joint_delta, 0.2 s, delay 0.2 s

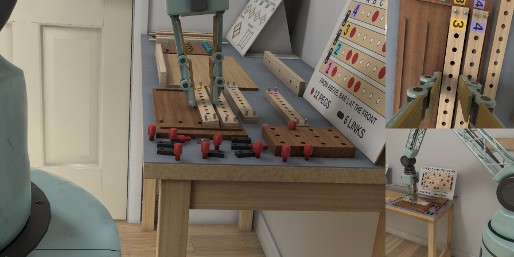R joints 18 46 101 -15 31 -5, 779 -293 48, 0 -14 -99, -1 -99 14, 33. Torso joints 105. Camera -285 -147 327, 94 -12 -32, -10 -99 6

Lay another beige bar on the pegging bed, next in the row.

R498500500501500501510
